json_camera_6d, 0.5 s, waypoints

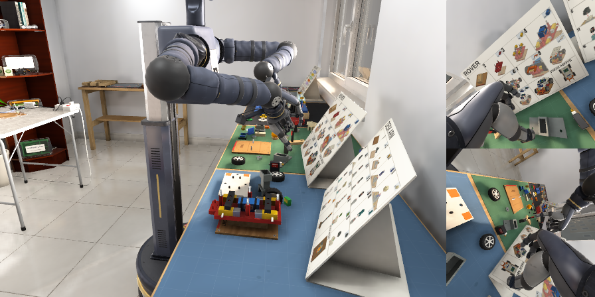R 206 -19 1000, 51 80 31, -6 -33 94, 48, tips 15 4 124, 15 89 126, 6 44 74, -10 40 66, -22 39 59. L 255 -100 1185, 0 94 33, -100 -3 8, 53, tips 15 0 124, 15 -93 125, 6 -44 74, -10 -40 66, -22 -39 59. Base. Camera 1216, 0 -94 -33
{"right": {"position": [0.206, -0.019, 1.000], "rotation": [-0.859, 0.497, 0.122, -0.056, -0.329, 0.943], "gripper": 0.048, "thumb": [0.015, 0.004, 0.124], "index": [0.015, 0.089, 0.126], "middle": [0.006, 0.044, 0.074], "ring": [-0.010, 0.040, 0.066], "little": [-0.022, 0.039, 0.059]}, "left": {"position": [0.255, -0.100, 1.185], "rotation": [-0.085, 0.330, -0.940, -0.996, -0.026, 0.081], "gripper": 0.053, "thumb": [0.015, 0.000, 0.124], "index": [0.015, -0.093, 0.125], "middle": [0.006, -0.044, 0.074], "ring": [-0.010, -0.040, 0.066], "little": [-0.022, -0.039, 0.059]}, "base": [0.000, 0.000, 0.000]}

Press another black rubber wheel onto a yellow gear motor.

{"right": {"position": [0.191, 0.069, 1.075], "rotation": [-0.656, 0.737, -0.161, -0.513, -0.280, 0.812], "gripper": 0.048, "thumb": [0.015, 0.004, 0.124], "index": [0.015, 0.089, 0.126], "middle": [0.006, 0.044, 0.074], "ring": [-0.010, 0.040, 0.066], "little": [-0.021, 0.040, 0.059]}, "left": {"position": [0.255, -0.100, 1.185], "rotation": [-0.085, 0.330, -0.940, -0.996, -0.026, 0.081], "gripper": 0.053, "thumb": [0.015, 0.000, 0.124], "index": [0.015, -0.093, 0.126], "middle": [0.006, -0.043, 0.074], "ring": [-0.010, -0.041, 0.066], "little": [-0.021, -0.039, 0.059]}, "base": [0.000, 0.000, 0.000]}
